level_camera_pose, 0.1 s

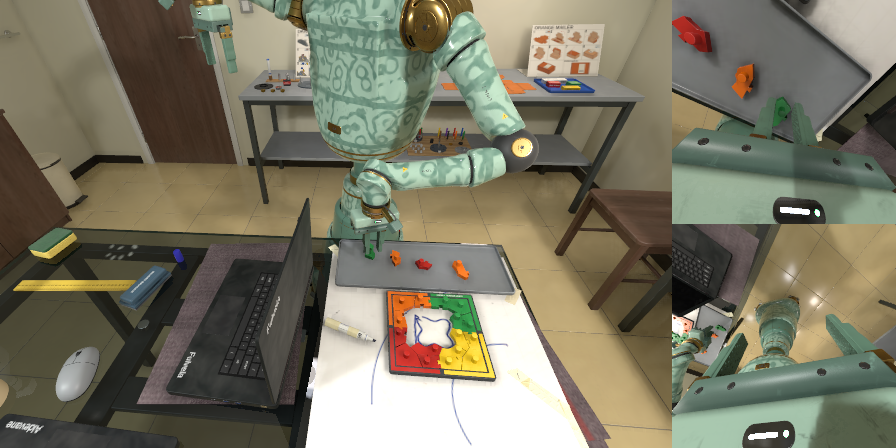R -290 183 873, 0 100 0, -65 0 76, 110. L 83 586 626, 0 100 0, -97 0 -22, 24. Base. Camera 1390, -2 63 78, 100 3 0
R428546468500600500435500576110 L521646406500600500403500478024 B500500500

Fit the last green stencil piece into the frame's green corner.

L520647407
